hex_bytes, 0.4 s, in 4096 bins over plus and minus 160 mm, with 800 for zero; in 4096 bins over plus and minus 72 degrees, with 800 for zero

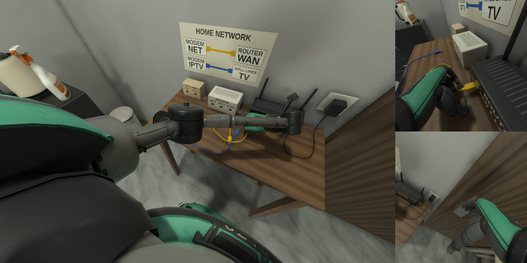R 535 3 107, 0 100 0, 48 0 88, 96, tips 15 -12 123, 21 106 124, 4 106 125, -13 107 122, -28 104 102. L 237 493 406, 22 89 40, 87 0 -49, 25, tips 17 -19 107, 16 -74 107, 6 -44 74, -10 -41 65, -22 -40 59. Base. Head 29 48. Camera 520, -4 80 60, 100 4 0

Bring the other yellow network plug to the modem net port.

80080080080080080000080080080080080080080080080080080080080080080081A7FD6937D37E8839BDC8008008008008008008008008008008008008088128197FF801801800800
